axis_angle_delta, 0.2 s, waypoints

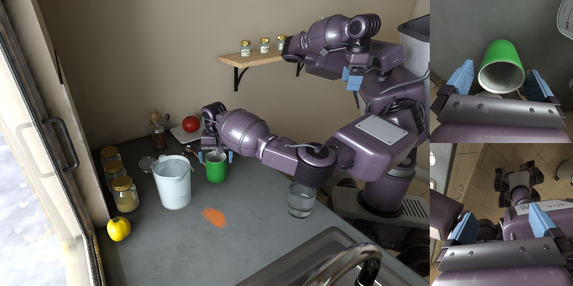R 318 140 332, 0 0 -100, 0 -100 0, 94. L 748 343 94, 0 0 -100, 97 22 0, 94. Camera 535 1087 619, 24 -82 -51, -97 -26 -4

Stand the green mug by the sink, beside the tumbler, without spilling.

right position: 0.0 0.0 0.0; rotation: 0.84 0.16 0.53 0.2
left position: 0.0 0.0 -2.8; rotation: 0.35 0.39 -0.85 0.5; gripper: 5.4
